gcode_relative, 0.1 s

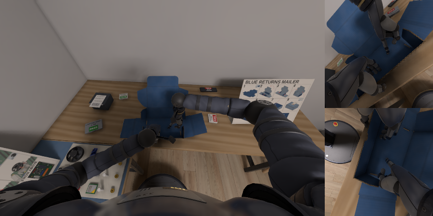R 442 -138 59, -24 -66 -71, 25 67 -70, 0, tips 30 83 88, 27 149 89, 5 40 64, -10 38 59, -21 38 54. L 383 30 47, -7 0 -100, -99 15 7, 40, tips 15 -19 125, 21 -74 125, 4 -74 125, -12 -75 121, -28 -77 109. Base. Head -1 52. Camera 125 -1 664, 61 -1 -79, -1 -100 0

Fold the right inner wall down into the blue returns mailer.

T2 G91 G1 X-2.1 Y0.0 Z-0.3
